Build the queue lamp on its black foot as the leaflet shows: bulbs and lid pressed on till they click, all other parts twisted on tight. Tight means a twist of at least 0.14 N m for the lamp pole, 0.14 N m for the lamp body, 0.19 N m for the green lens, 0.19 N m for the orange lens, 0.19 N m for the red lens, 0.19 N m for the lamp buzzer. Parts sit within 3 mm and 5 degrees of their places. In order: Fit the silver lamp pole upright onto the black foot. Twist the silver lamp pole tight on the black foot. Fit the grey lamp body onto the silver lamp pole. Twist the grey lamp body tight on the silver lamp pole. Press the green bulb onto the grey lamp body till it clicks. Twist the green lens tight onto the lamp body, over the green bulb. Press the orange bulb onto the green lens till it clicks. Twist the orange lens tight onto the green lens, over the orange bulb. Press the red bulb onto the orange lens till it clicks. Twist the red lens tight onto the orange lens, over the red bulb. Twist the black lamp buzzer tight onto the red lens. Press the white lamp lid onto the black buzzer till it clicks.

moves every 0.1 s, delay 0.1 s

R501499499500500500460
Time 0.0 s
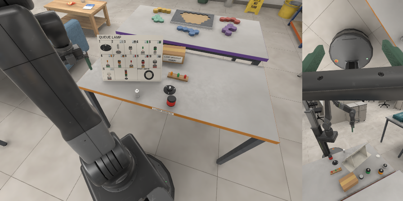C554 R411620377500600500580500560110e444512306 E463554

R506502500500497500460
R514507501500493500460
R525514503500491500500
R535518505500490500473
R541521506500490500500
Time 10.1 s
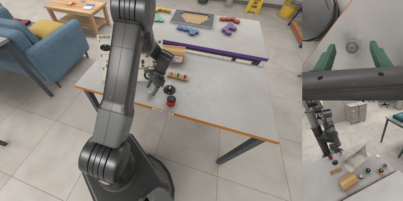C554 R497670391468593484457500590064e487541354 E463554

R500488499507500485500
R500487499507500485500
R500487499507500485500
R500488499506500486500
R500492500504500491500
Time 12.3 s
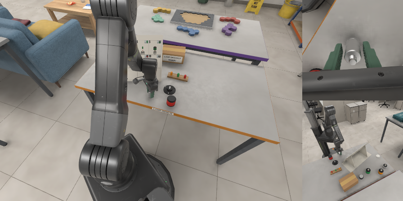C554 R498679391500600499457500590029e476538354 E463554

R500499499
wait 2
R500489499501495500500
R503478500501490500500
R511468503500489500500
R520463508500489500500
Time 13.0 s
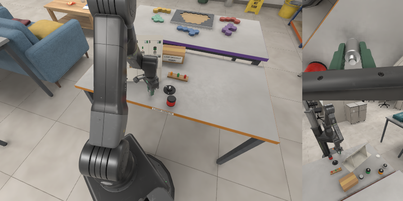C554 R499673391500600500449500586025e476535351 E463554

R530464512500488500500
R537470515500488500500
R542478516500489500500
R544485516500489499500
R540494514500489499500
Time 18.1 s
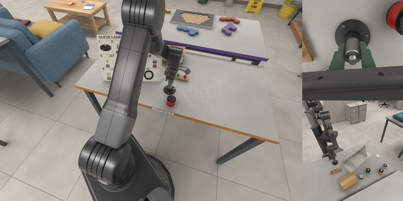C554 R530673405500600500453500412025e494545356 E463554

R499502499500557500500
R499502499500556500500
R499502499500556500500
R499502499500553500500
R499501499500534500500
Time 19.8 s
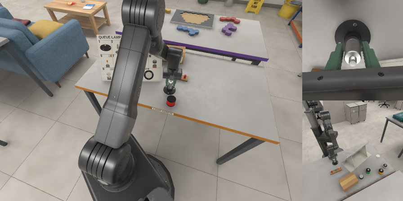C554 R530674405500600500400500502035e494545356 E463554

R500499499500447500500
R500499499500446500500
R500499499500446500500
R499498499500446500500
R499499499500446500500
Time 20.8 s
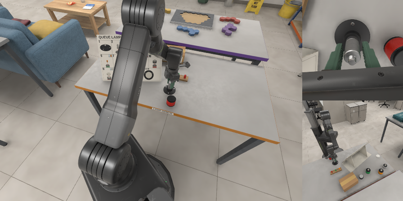C554 R530673405500600500540500408035e494545355 E463554

R500499499500447500500
R500499499500447500500
R500499500500446500500
R500499500500446500500
R499499499500446500500
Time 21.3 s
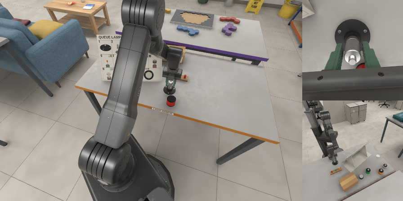C554 R530673405500600500599500484035e494545355 E463554

R499499499500446500500
R500499499500446500500
R500499499500446500500
R500499499500446500500
R499499499501458500500
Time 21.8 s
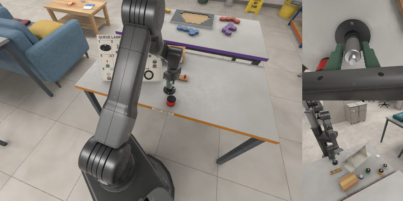C554 R530673405500600500566500575035e494545355 E463554

R499499499501480500500
R500499499500495500500
hold
R500500499500500500464
hold
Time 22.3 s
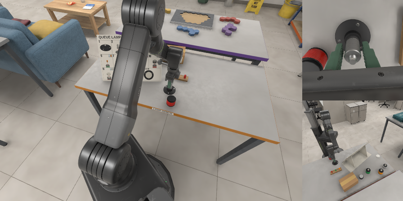C554 R530673405500600500543500590035e494545355 E463554

hold
hold
R499499499
hold
R499499499500512500500
R499499499500534500500
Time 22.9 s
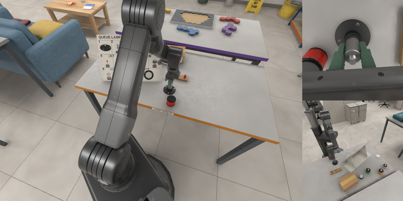C554 R530673405500600500544500590025e494545355 E463554

R499499499500549500500
R499499499500553500500
R500499499500554500500
R500499499500554500500
R500499499500554500500
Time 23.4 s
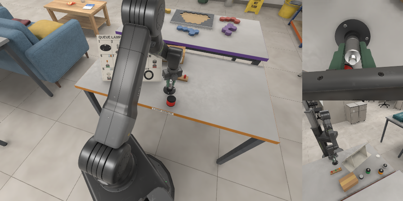C554 R530673405500600500598500520025e494545355 E463554

R500499499500554500500
R500499499500554500500
R500499499500554500500
R500499499500554500500
R500499499500553500500
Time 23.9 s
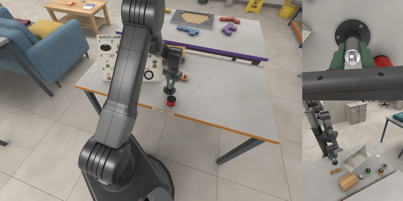C554 R530673405500600500569500428025e494545355 E463554

R500499499500553500500
R500499499500554500500
R500499499500554500500
R500499499500554500500
R500499499500554500500
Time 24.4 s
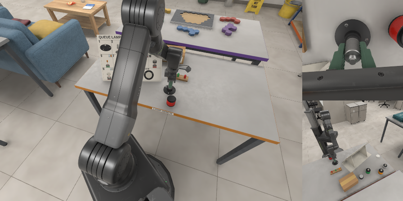C554 R530673405500600500477500403025e494545355 E463554

R500499499500554500500
R500499499500554500500
R500499499500554500500
R500499498500554500500
R500499498500554500500
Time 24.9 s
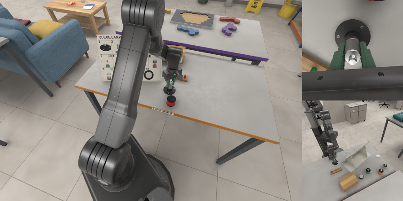C554 R530673405500600500405500467025e494545356 E463554

R500499498500542500500
R500499498500521500500
hold
hold
R499499498500499500510
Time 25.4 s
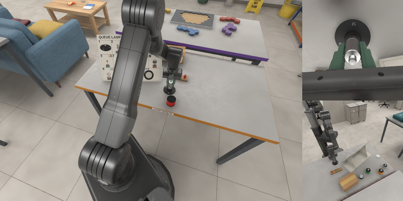C554 R530673405500600500401500516025e494545355 E463554

hold
hold
hold
R500499499500496500500
R500499500500478500500
R500499500501458500500
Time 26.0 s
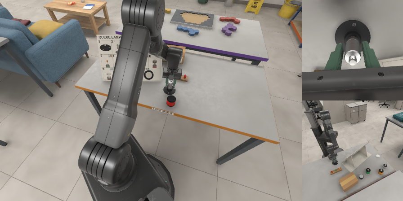C554 R530673405500600500400500509035e494545356 E463554

R499499499501448500500
R499499499500446500500
R500499499500446500500
R500500499500446500500
R500499499500446500500
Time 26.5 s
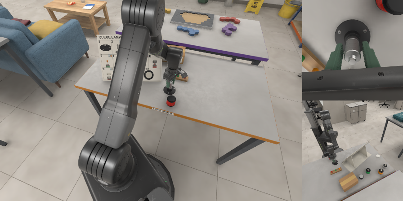C554 R530673405500600500436500424035e494545355 E463554

R499499499500446500500
R499499499500446500500
R500499499500446500500
R500499500500446500500
R500500499500447500500
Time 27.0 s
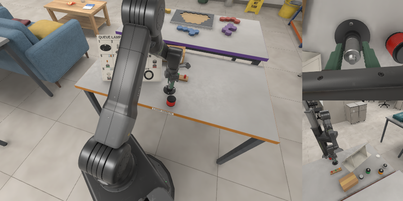C554 R530673405500600500530500405035e494545355 E463554

R499500499500447500500
R499499499500446500500
R500499499500446500500
R500499499500446500500
R500499499500446500500
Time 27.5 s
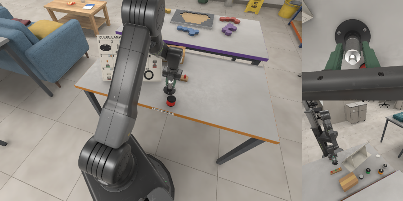C554 R530673405500600500597500474035e494545356 E463554

R499499499500446500500
R500499499500446500500
R500499499501446500500
R500499499501446500500
R499499499500450500500
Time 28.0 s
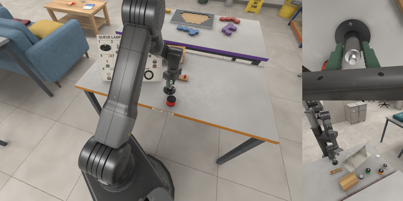C554 R530673405500600500574500568035e494545355 E463554

R499499500500469500500
R500500500500489500500
R500500499
R500499499500500500464
hold
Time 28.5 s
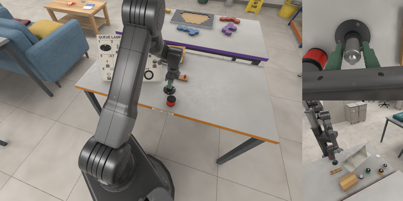C554 R530673405500600500543500590035e494545356 E463554

hold
hold
hold
hold
R499500499500504499500
R499500499500522499500
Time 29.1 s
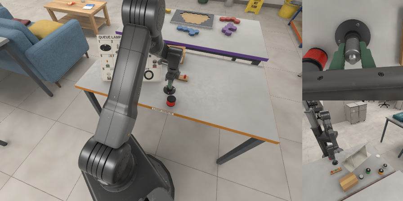C554 R530673405500600500544500590025e494545356 E463554

R499500499500542500500
R500500499500552500500
R500500499500554500500
R500500499500554500500
R499500499500554500500
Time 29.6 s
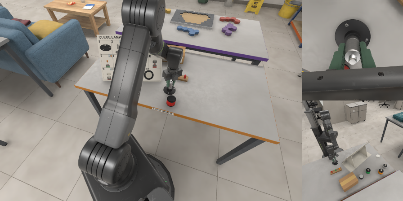C554 R530673405500600500595500530025e494545356 E463554

R499500499500554500500
R500500499500554500500
R500500499500554500500
R500500499500554500500
R500500499500554500500
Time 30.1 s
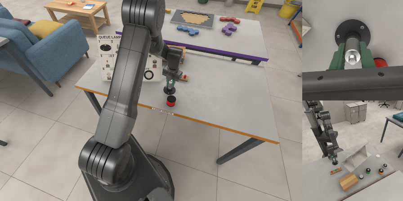C554 R530673405500600500576500435025e494545355 E463554

R500500499500554500500
R500500499500554500500
R500500499500554500500
R500500499500554500500
R500500499500554500500
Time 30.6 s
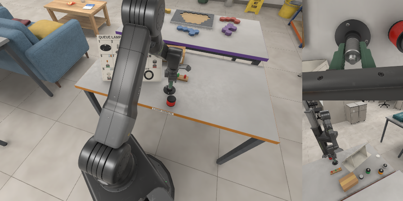C554 R530673405500600500486500401025e494545356 E463554

R500500499500554500500
R500500499500554500500
R500500499500554500500
R500500499500554500500
R500500499500554500500
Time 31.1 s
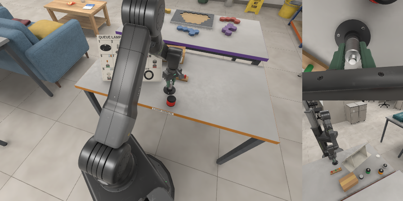C554 R530673405500600500409500459025e494545356 E463554

R500500499500550500500
R500500498500531500500
R500500499500511500500
R499499499500502500500
hold
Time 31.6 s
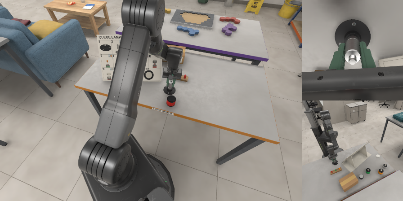C554 R530673405500600500401500515025e494545356 E463554

hold
R500499498500500500510
hold
hold
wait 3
R499500500500496500500
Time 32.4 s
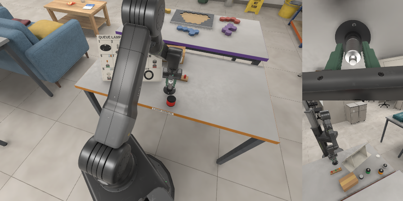C554 R530673405500600500401500516035e494545356 E463554

R499500500500477500500
R500499499500458500500
R500498499501448500500
R500498499500446500500
R499499499500446500500
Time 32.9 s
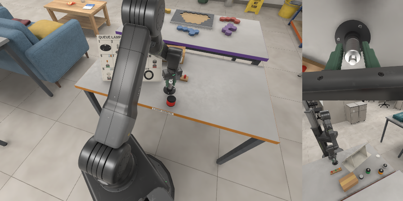C554 R530673405500600500407500464035e494545355 E463554

R499500499500446500500
R500499499500446500500
R500499500500446500500
R500499500500447500500
R499500499500447500500
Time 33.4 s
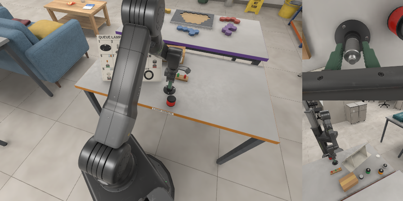C554 R530673405500600500481500402035e494545356 E463554

R499499499500446500500
R500499499500446500500
R500499499500446500500
R500500499500446500500
R499499499500446500500
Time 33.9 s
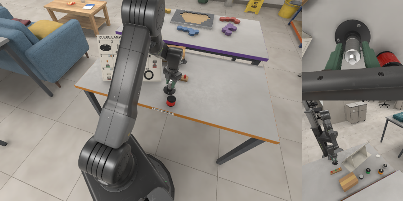C554 R530673405500600500572500431035e494545355 E463554

R500499499500446500500
R500499499500446500500
R500500499500446500500
R499499499500446500500
R499499499500447500500
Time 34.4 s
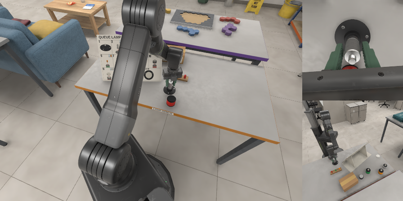C554 R530673405500600500597500524035e494545356 E463554

R500499499500447499500
R500499499500450499500
R499499499500468500500
hold
R500499499500498500500
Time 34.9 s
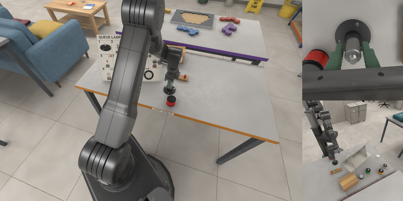C554 R530673405500600500544500590035e493545356 E463554

R500499499501500500464
hold
hold
hold
hold
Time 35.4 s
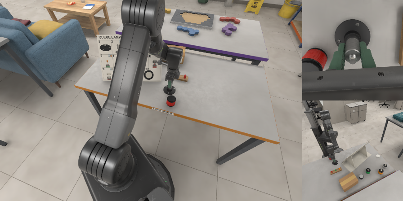C554 R530673405500600500543500590025e494545355 E463554

hold
R499500499499504500500
R499500499499522500500
R499500499500542500500
R499500499500552500500
R499500499500554500500
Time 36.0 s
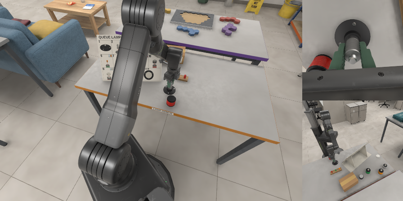C554 R530673405500600500569500572025e494545356 E463554

R499500499500554500500
R500500499500554500500
R500500499500554500500
R500500499500554500500
R500500499500554500500
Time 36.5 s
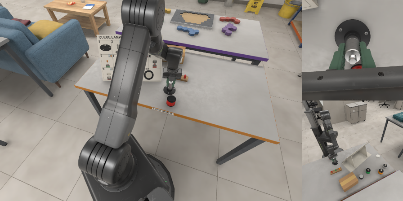C554 R530673405500600500598500480025e494545356 E463554

R500500499500554500500
R500500499500554500500
R500500499500554500500
R500500499500554500500
R500500499500554500500
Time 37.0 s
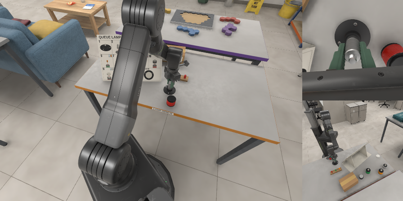C554 R530673405500600500536500407025e494545356 E463554

R500500499500554500500
R500500499500554500500
R500500499500554500500
R500500499500554500500
R500500499500553500500
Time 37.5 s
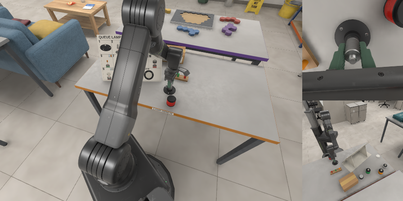C554 R530674405500600500440500420025e494545356 E463554

R500500499500553500500
R500500499500554500500
R500500499500551500500
R500500498500533500500
hold
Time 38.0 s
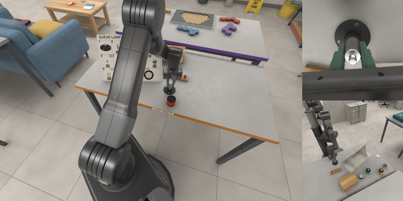C554 R530674405500600500400500503026e494545356 E463554

hold
hold
R500500499500502500519
hold
hold
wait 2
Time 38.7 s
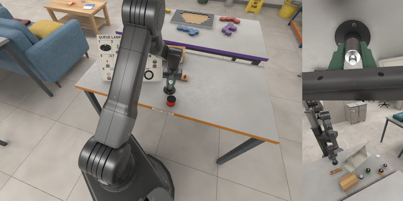C554 R530674405500600500401500514038e494545356 E463554

R499498500
hold
hold
hold
E506498
E525492
